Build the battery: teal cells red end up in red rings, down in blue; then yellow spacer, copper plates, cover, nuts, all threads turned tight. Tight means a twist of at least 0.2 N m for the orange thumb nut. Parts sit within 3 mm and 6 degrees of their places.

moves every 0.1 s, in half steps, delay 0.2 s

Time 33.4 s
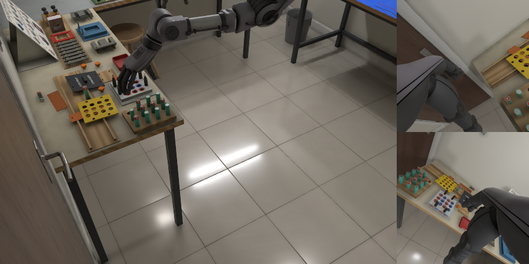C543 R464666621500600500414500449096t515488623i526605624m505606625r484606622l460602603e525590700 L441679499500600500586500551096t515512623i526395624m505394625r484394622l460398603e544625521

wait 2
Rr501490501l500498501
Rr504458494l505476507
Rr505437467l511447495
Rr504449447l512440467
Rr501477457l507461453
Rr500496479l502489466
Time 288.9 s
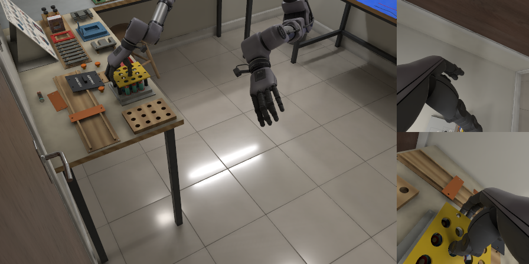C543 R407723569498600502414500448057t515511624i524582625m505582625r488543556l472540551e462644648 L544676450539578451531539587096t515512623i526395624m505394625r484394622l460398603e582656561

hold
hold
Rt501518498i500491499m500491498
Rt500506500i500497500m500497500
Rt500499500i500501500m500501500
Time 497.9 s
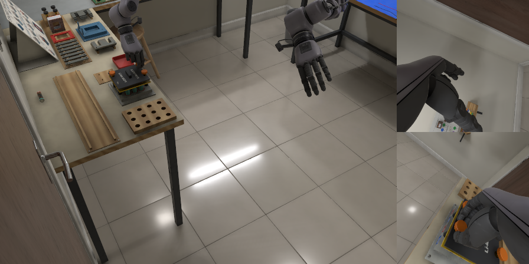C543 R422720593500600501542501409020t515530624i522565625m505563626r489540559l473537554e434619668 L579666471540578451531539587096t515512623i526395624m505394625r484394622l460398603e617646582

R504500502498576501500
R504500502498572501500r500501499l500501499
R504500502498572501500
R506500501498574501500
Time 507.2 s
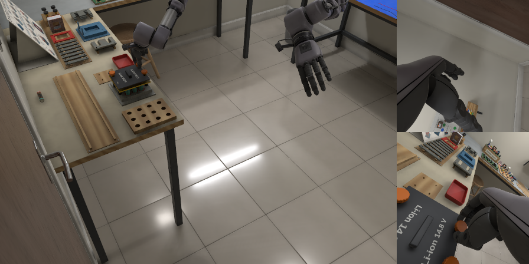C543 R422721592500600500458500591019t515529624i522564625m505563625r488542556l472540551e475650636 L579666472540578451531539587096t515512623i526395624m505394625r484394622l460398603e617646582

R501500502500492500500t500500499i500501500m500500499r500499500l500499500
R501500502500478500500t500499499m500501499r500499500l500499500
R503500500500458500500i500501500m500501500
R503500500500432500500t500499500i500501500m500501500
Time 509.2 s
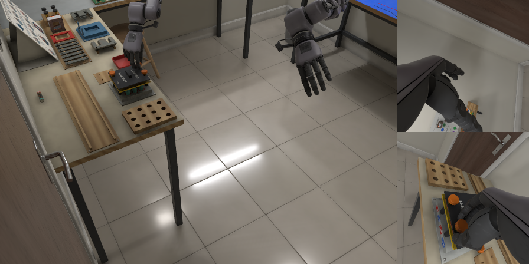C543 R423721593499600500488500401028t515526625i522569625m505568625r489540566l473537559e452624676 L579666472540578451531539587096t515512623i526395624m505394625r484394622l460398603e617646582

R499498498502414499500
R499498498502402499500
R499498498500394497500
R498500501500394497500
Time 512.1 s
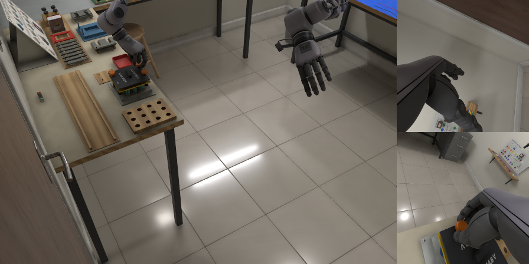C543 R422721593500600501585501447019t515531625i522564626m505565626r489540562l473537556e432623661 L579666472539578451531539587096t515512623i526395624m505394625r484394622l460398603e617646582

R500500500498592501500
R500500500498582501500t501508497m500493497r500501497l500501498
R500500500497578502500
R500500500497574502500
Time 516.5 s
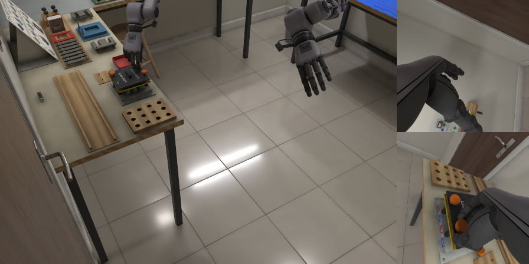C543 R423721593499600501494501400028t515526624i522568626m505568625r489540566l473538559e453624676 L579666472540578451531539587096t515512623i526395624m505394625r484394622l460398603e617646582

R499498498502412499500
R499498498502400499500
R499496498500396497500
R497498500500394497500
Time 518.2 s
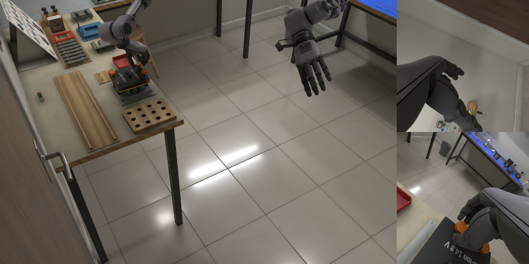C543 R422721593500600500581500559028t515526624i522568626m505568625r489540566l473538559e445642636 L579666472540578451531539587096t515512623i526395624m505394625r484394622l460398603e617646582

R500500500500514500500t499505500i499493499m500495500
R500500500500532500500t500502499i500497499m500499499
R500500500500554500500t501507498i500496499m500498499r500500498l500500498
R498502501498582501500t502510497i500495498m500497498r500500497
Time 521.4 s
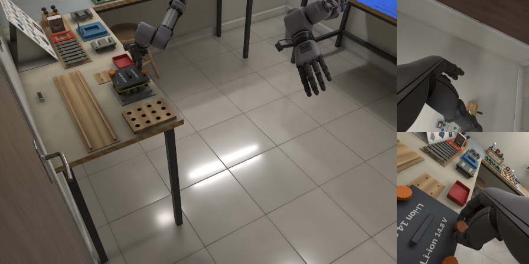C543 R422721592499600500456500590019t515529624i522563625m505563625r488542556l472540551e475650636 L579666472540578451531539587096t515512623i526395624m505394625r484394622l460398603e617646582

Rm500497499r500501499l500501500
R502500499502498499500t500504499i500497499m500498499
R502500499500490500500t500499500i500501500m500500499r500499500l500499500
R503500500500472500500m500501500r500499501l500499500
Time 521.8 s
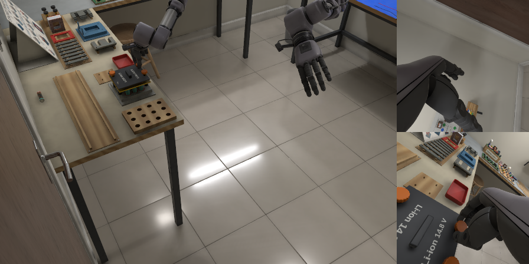C543 R422721592500600500457500591019t516529624i522563626m505563625r488543556l472540551e475650636 L579666472540578451531539587096t515512623i526395624m505394625r484394622l460398603e617646582

R503500500500452500500t500499500
R502500499500424500500t500499500i500501500m500501500
R500500500500402500500t500498500i500501500m500502500
R501500502500394500500t500497500i500502500m500503500
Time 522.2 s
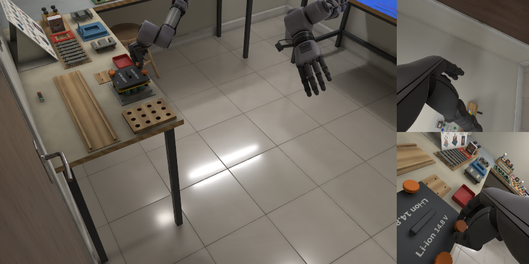C543 R423721592500600500435500576023t516528624i522565626m505565625r488542557l472539551e478649639 L579666472540578451531539587096t515512623i526395624m505394625r484394622l460398603e617646582

R501500502498394501500t500498500
R501498502498394501500m500501500
R501498502498390501500i500501500r500499502l500500502
R501500502497390500500r500499505l500499504
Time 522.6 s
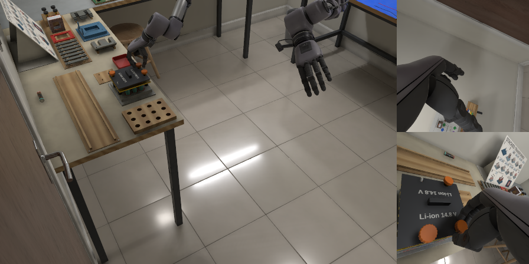C543 R423721592500600501400500507028t516525624i522567626m505568625r488542557l472539551e483644656 L579666472540578451531539587096t515512623i526395624m505394625r484394622l460398603e617646582

R500500503499394498500t499500500r500499505l500499505
R498498501499406498500r500499506l500499505
R500498500497418500500
R498498501497422500500
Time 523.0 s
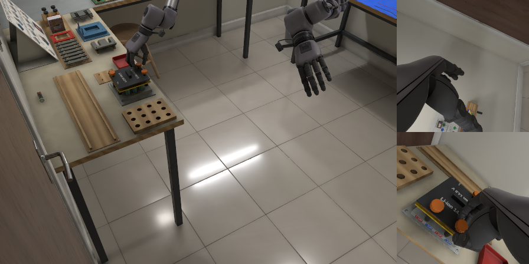C543 R423721593500600501425501434028t515525624i522568626m505568625r489541561l473538556e473634672 L579666472540578451531539587096t515512623i526395624m505394625r484394622l460398603e617646582

R497500502499426498500r500500501l500500501
R497500500502430499500r500500501
R498500501502430499500l500500501
R501500502502428499500m500501500r500500501
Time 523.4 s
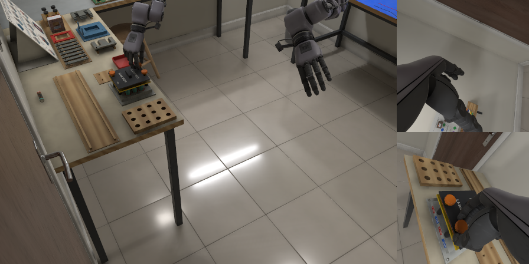C543 R423721593500600500474500404028t515525624i522568626m505568625r489540565l473538558e459627676 L579666472540578451531539587096t515512623i526395624m505394625r484394622l460398603e617646582

R498498501502424499500
R500498500502420499500
R499498498500408497500
R499498498500396497500
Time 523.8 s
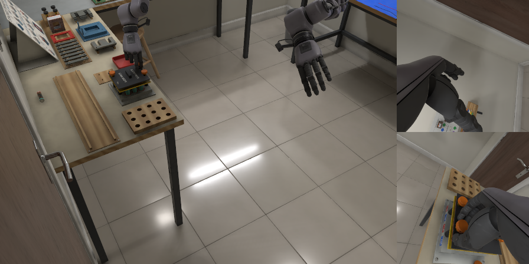C543 R423721593499600501535501406029t515525624i522568626m505568625r489540566l473538559e438619671 L579666472540578451531539587096t515512623i526395624m505394625r484394622l460398603e617646582

R499498498500392497500
R500500500502390499500
R498500501503392498500
R498500501504392499500
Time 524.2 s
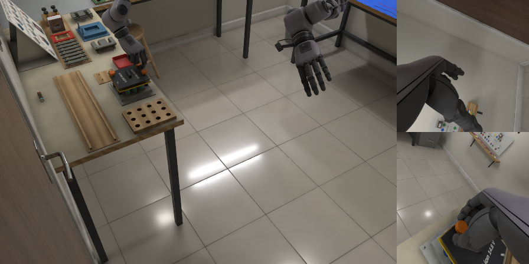C543 R423721593499600499591500459029t515525624i522568626m505569625r489540566l473538559e433626657 L579666472540578451531539587096t515512623i526395624m505394625r484394622l460398603e617646582

R497500500503392500500
R499500498503402500500
R499498498506420501500
R500498500506442501500
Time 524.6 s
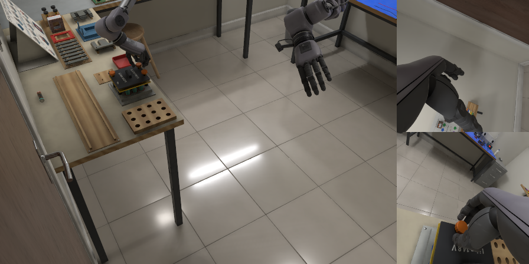C543 R422721593500600498594500535029t515525624i522568626m505569625r489540566l473538559e440638641 L579666472540578451531539587096t515512623i526395624m505394625r484394622l460398603e617646582

R500500500504472502500
R498500501
hold
hold
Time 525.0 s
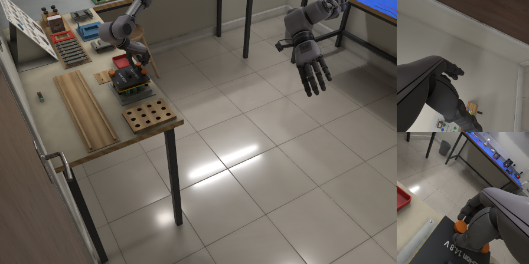C543 R422721593500600499581500559029t515525624i522568626m505569625r489540566l473538559e445642636 L579666472540578451531539587096t515512623i526395624m505394625r484394622l460398603e617646582

R501500502500502500500t500502500i500495499m500498500
R500498503500504500500t500505500i499493499m500495500
R498498501500508500500
R500500500500514500500t500499500i500495500m500495500
R500500500500532500500t500499500i500501500m500495500
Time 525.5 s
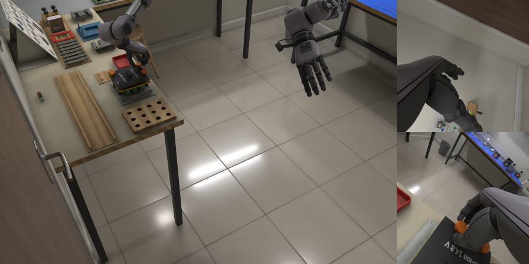C543 R422721593500600500582500558024t515527624i522564625m505567625r489540566l473538559e445642636 L579666472540578451531539587096t515512623i526395624m505394625r484394622l460398603e617646582

R500500500500554500500t501504499i500499499m500499499
R498500501500580500500t501510498i500497499m500498498r500500498l500500499
R498500501500604500500t501513497i500494499m500496498r500500497l500500497
R500500503500614500500m500495498
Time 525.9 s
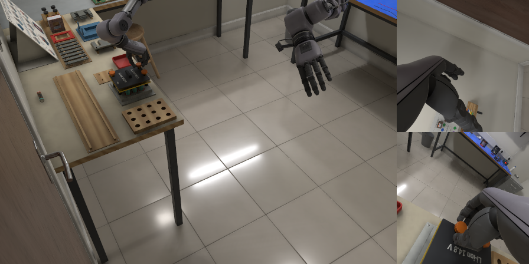C543 R422721593500600500593500537022t515527624i522563625m505563626r489540566l473538559e441639640 L579666472540578451531539587096t515512623i526395624m505394625r484394622l460398603e617646582

R501500502497616500500i499493498m500494498r500500497
R501500502497618500500t503510498r500500497l500500498
R500500503498616501500l500500498
R500500503498604501500r500500497l500500498
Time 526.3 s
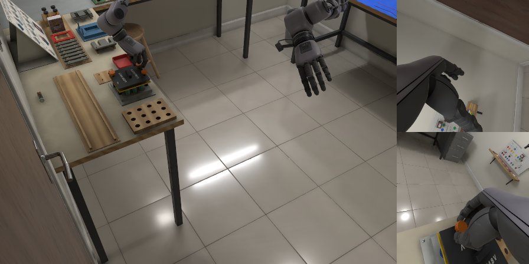C543 R423721593500600501585501447019t514529624i522563625m505563625r489540562l473538556e432623661 L579666472539578451531539587096t515512623i526395624m505394625r484394622l460398603e617646582

R501500504498592501500l500501498
R501500504498582501500
R501500504498576501500r500501498l500501498
R501500504498572501500
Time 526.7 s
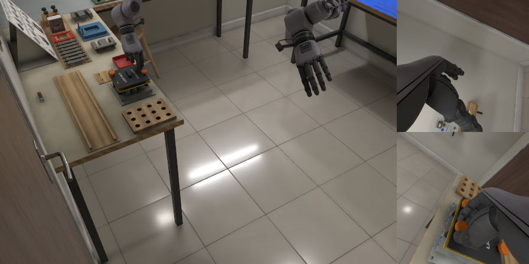C543 R423721593500600501526501403019t515530624i522564626m505564625r489540559l473539553e441620673 L579666471540578451531539587096t515512623i526395624m505394625r484394622l460398603e617646582

R501500502500572503500
R501500502500572503500t500509498r500501499l500501499
R501500502500572503500
R502500503500572503500
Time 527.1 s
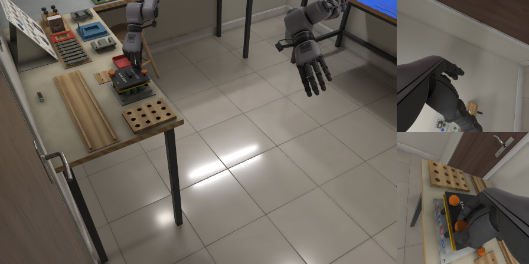C543 R423721593501600500479501402019t515530624i522564626m505564625r488541557l472539552e455625676 L579666471540578451531539587096t515512623i526395624m505394625r484394622l460398603e617646582

R501502502501584502500r500501499
R501502502501600502500
R500500503501612502500
R500500503501616502500t503509498
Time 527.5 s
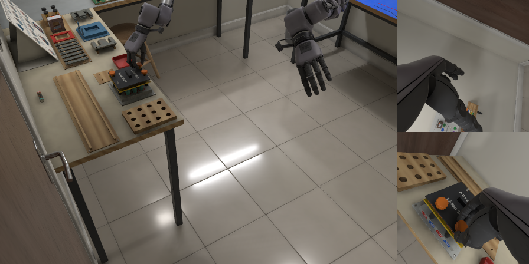C543 R423721592501600500429501429019t514530624i522564626m505564625r488542556l472540551e470632673 L579666471540578451531539587096t515512623i526395624m505394625r484394622l460398603e617646582

R500502503501618502500
R500502500501616502500t505510497m500495498
R500502503503616500500
R501500502502618499500
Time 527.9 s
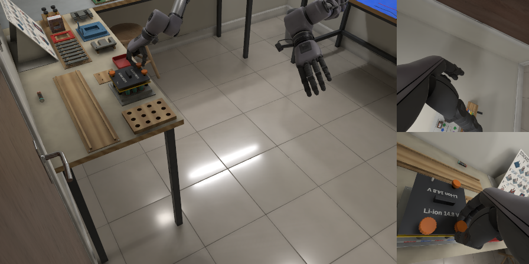C543 R423721592500600499400500508019t513530625i522563625m505563625r488543556l472540551e482642659 L579666471540578451531539587096t515512623i526395624m505394625r484394622l460398603e617646582

R500498497502602499500t506511497m500499500
R498498497503578500500
R498498497503550500500
R498498497502520499500
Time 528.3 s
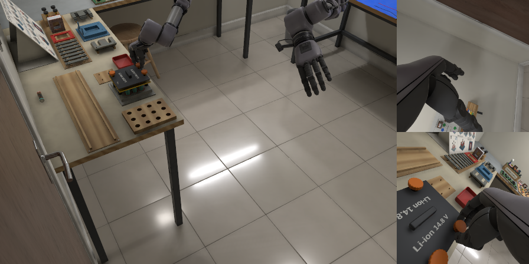C543 R423721593500600499444501583018t512529624i522564626m505561624r488543556l472540551e477650638 L579666472540578451531539587096t515512623i526395624m505394625r484394622l460398603e617646582

hold
R500500500
Rt505510498m500497499
R500500500500498500500t502505499i500496499m500499499
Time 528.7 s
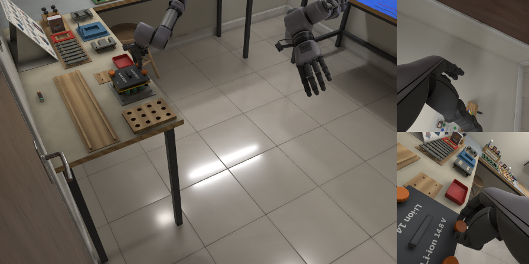C543 R423721592500600500457500590019t514529624i522564626m505563625r488543556l472540551e475650636 L579666472540578451531539587096t515512623i526395624m505394625r484394622l460398603e617646582

R500500500500496500500t499500500i500501500m500501500
R500500500500482500500t500499500
R500500500500462500500t500499500i500501500m500501500
R501500502500450500500i500501500m500501500
R501500502500450500500t500499500i500502500m500502500
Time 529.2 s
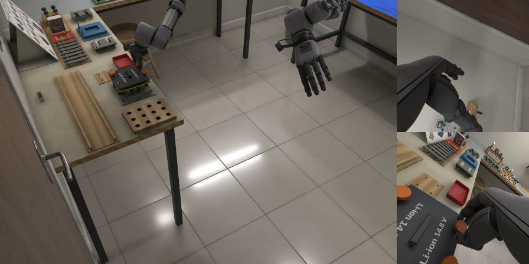C543 R422721592500600500452500588022t513528624i522565626m505564625r488543556l472540551e476650637 L579666471540578451531539587096t515512623i526395624m505394625r484394622l460398603e617646582

R500500500500452500500t500497500i500503500m500503500
R502500499500452500500i500502500
R503500500500466500500t500499500i500502500m500502500r500499503l500499502
R500500500498486501500t501500500r500498506l500498505
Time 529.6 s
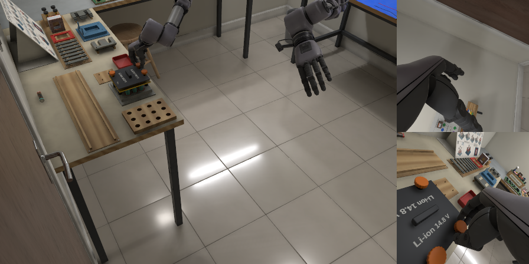C543 R423721592500600500423500564025t514526624i522567626m505566625r488543556l472540551e481648644 L579666472540578451531539587096t515512623i526395624m505394625r484394622l460398603e617646582

Rr500497507l501498506
Ri500499500r500499506l500499505
Rr500500505l500499504
Rt500504500i500495499m500497500
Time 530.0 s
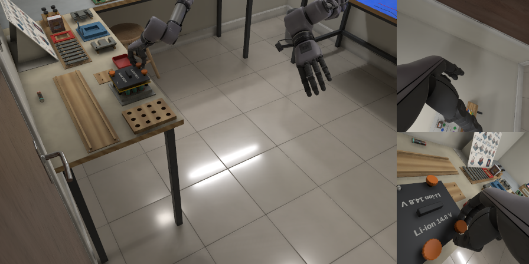C543 R423721592500600500414500551029t514525624i522569626m505568625r489540561l473538556e482647648 L579666472540578451531539587096t515512623i526395624m505394625r484394622l460398603e617646582

R497500500t500505500i499494499m500496500
R496500498500502500500t500505500i499494500m500496500
Rt501500500i500501500m500495500
Rt501500500m500495500
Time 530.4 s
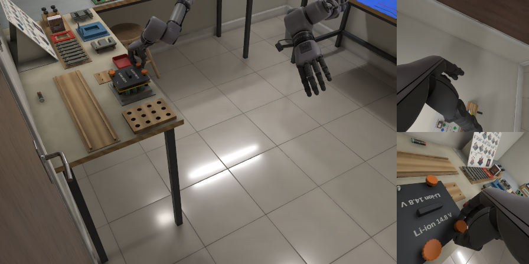C543 R422721592500600500414500551023t515528624i522565625m505565625r489540566l473537559e482647648 L579666472540578451531539587096t515512623i526395624m505394625r484394622l460398603e617646582

Rt501509498i500495499m500497499
R500500500500506500500t502523493i499487497m500492496r500500497l500500498
R500500500500514500500t502524493
R500500500500524500500t502520493i499491497r500500497l500500497
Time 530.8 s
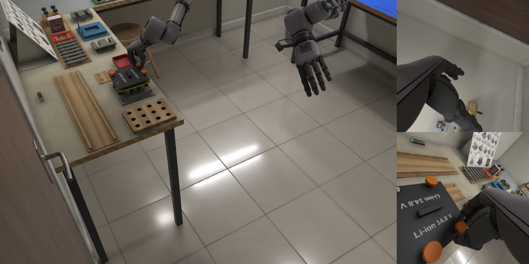C543 R422721592500600500415500552020t515528625i522563625m505563625r489540566l473537559e481647647 L579666472540578451531539587096t515512623i526395624m505394625r484394622l460398603e617646582

R501500502500532500500t504523492i499489497m500491496r500500497
R502500503502536499500t505527490i499487495m500488494l500500498
R502500503502540499500t507530488i499485494m500486493r500500497l500500498
R504500505500542500500t508533486i499484494m500484492r500500497l500500498
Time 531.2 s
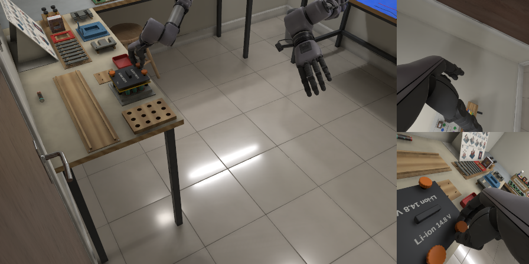C543 R422721592499600500424500565018t512530624i522562625m505563625r489540562l473537557e480648644 L579666471540578451531539587096t515512623i526395624m505394625r484394622l460398603e617646582

R505500504500542500500t510536483i499483493m500483491l500500498
R505500504502540499500r500501497l500501498
R505500504500536497500l500501498
R504500502500532497500i499482493
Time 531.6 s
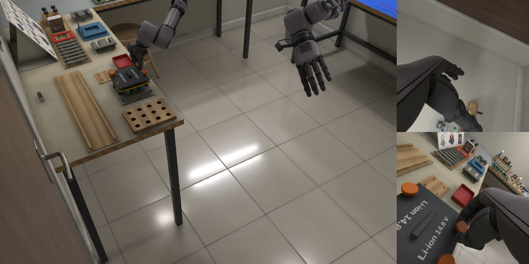C543 R422721592499600500450500587017t511531624i522562625m505563625r488540558l473537554e476650636 L579666471540578451531539587096t515512623i526395624m505394625r484394622l460398603e617646582

R505500504502528499500t510535484r500501499l500501499
R505498504502520499500
hold
Rt511535484r500501499l500501499
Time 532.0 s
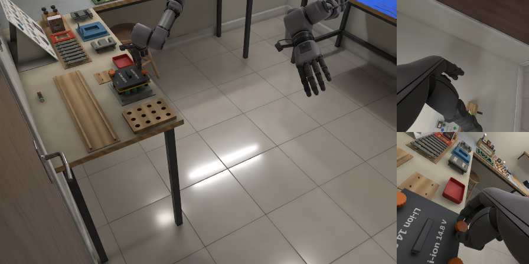C543 R422721592499600500470500595017t511531624i522562625m505563625r488542556l473539552e472650633 L579666471540578451531539587096t515512623i526395624m505394625r484394622l460398603e617646582

hold
Rt511534485m500483492l500501499
R504500502499500498500t505517495i499491498m500492497
R504500502499498498500t499500500i500499500m500500501r500499501l500499501
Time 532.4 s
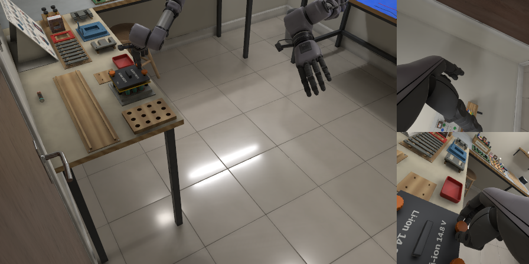C543 R422721592499600500471500596017t511531624i522562625m505563625r488543555l472540551e472650633 L579666471540578451531539587096t515512623i526395624m505394625r484394622l460398603e617646582

R504500502500482500500i500501500m500501500
R503500500502462499500t500500499
R503500500502442499500t501500499i500501499m500501499
R500500500500430500500t500499500i500501500m500502500
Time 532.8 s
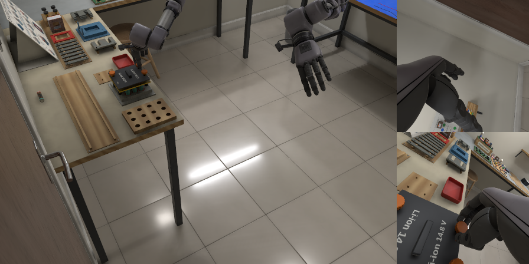C543 R422721592499600500466500594021t510528624i522563626m505564626r488542556l473539552e473650634 L579666471540578451531539587096t515512623i526395624m505394625r484394622l460398603e617646582

R500500500498428501500t501496500i500504500m500505500r500500501
R500500500498434501500t502496500i500505500r500499505l500499504
R500500500500452500500t503498500i500503500m500502500r500498506l500499505
R500500500500478500500m500499500r500498506l500499505
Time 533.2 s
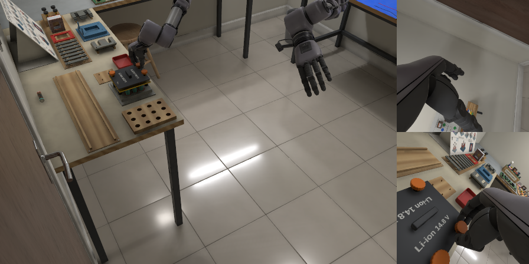C543 R422721592500600501427500569025t511527624i522565625m505567625r488542556l473539552e480649642 L579666472540578451531539587096t515512623i526395624m505394625r484394622l460398603e617646582

Rt502501500r500499505l500500504
hold
Rt501499500r500500502l500500502
Rt500503500i500496500m500497500r500500501
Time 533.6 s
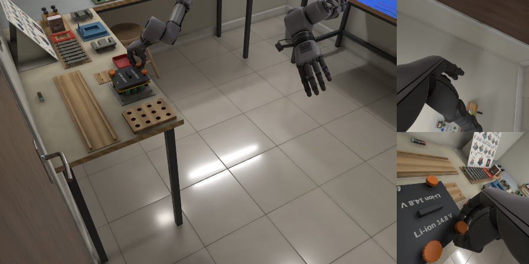C543 R422721592500600500414500552029t514525624i522568625m505568625r489540564l473538558e482647647 L579666472540578451531539587096t515512623i526395624m505394625r484394622l460398603e617646582

Ri500495500m500495500
Ri500495500
Rt500503500i500495500m500495500
Rt500499500i500495500m500495500
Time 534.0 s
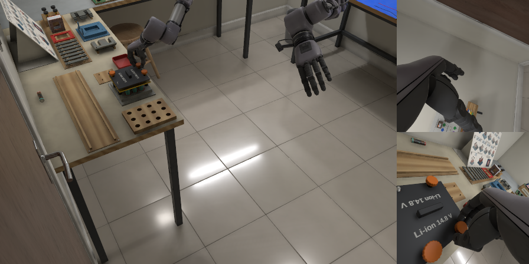C543 R422721592500600500414500552023t515527624i522565625m505564625r489540566l473538560e482647647 L579666472540578451531539587096t515512623i526395624m505394625r484394622l460398603e617646582

Rt501500500i500499500m500499500
Rt502515496i499493497m500494497r500500499l500500498
R502500499t503530490i499487495m500488494r500500497
Rt504537484i499482492m500484491l500500497
Rt504534485r500500497
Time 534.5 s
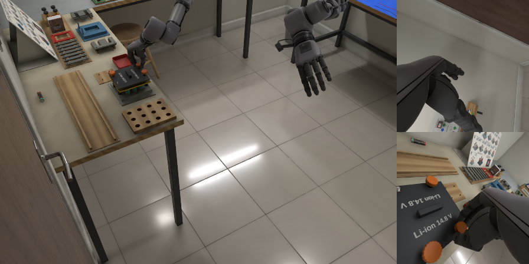C543 R422721592500600500414500552018t515529624i522562625m505562625r489540565l473538558e482647647 L579666472540578451531539587096t515512623i526395624m505394625r484394622l460398603e617646582

Rt505535484i498480492m500482491r500500497l500500498
R500498500l500500498
R500498500500506500500r500500497l500500498
R500498500500516500500
